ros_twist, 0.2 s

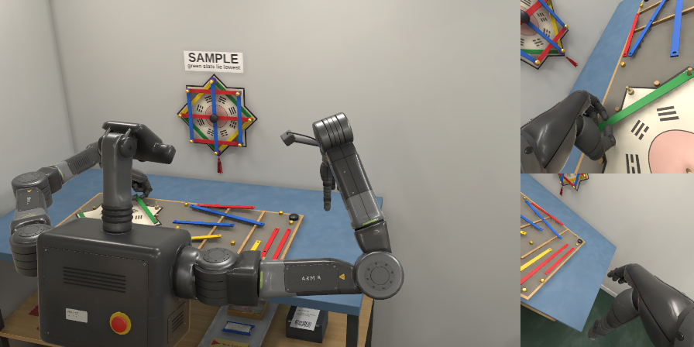R 365 -413 277, 0 0 -100, 100 0 0, 96, tips 15 -12 123, 21 106 124, 4 106 125, -13 107 122, -28 104 102. L 700 307 25, -1 0 -100, -71 70 1, 2, tips 17 -34 107, 18 -57 108, 6 -44 64, -10 -42 56, -22 -42 51. Base. Camera -836 -599 853, 88 27 -39, 28 -96 -3

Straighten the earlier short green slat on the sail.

right_twist: {linear: {x: 0.000, y: 0.000, z: 0.000}, angular: {x: 0.00, y: 0.00, z: 0.00}}
right_gripper: {position: 0.096}
right_thumb: {thumb_x: 0.000, thumb_y: 0.000, thumb_z: 0.000}
right_index: {index_x: 0.000, index_y: 0.000, index_z: 0.000}
right_middle: {middle_x: 0.000, middle_y: 0.000, middle_z: 0.000}
right_ring: {ring_x: 0.000, ring_y: 0.000, ring_z: 0.000}
right_little: {little_x: 0.000, little_y: 0.000, little_z: 0.000}
left_twist: {linear: {x: 0.000, y: 0.000, z: -0.007}, angular: {x: 0.00, y: 0.00, z: 0.00}}
left_gripper: {position: 0.000}
left_thumb: {thumb_x: 0.000, thumb_y: 0.000, thumb_z: 0.000}
left_index: {index_x: 0.000, index_y: 0.000, index_z: 0.000}
left_middle: {middle_x: 0.000, middle_y: 0.000, middle_z: 0.000}
left_ring: {ring_x: 0.000, ring_y: 0.000, ring_z: 0.000}
left_little: {little_x: 0.000, little_y: 0.000, little_z: 0.000}
cmd_vel: {linear: {x: 0.000, y: 0.000}, angular: {z: 0.00}}
